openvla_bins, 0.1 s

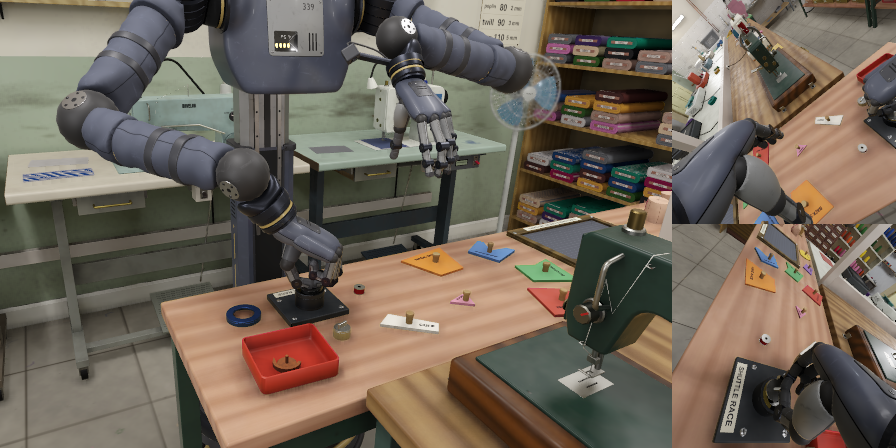R -34 105 820, -4 93 36, 99 -3 17, 0, tips 17 39 106, 20 50 106, 7 44 66, -10 42 59, -21 41 53. L 132 -108 898, -4 93 36, -44 -34 83, 96, tips 15 12 123, 21 -106 124, 4 -106 125, -13 -107 122, -28 -104 102. Camera 434, 4 -93 -36

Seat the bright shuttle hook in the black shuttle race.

128 127 128 128 128 128 0 128 127 128 128 129 128 128 128 128 128 128 128 128 128 128 128 128 128 128 128 128 255 128 128 128 128 128 128 128 128 128 128 128 128 128 128 128
